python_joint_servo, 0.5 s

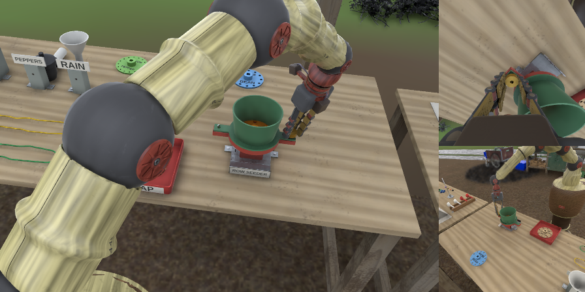R joints 38 48 20 57 15 52 96, 672 -436 114, 17 12 -98, -59 80 0, 29. Torso joints 287. Camera -123 -202 829, 71 -3 -71, 1 -100 5
arm.servo_j([0.671, 0.838, 0.353, 0.990, 0.258, 0.916, 1.681])
arm.gripper.move(0.029)
torso.move(0.287)

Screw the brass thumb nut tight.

arm.servo_j([0.668, 0.829, 0.355, 1.002, 0.248, 0.900, 1.753])
arm.gripper.move(0.044)
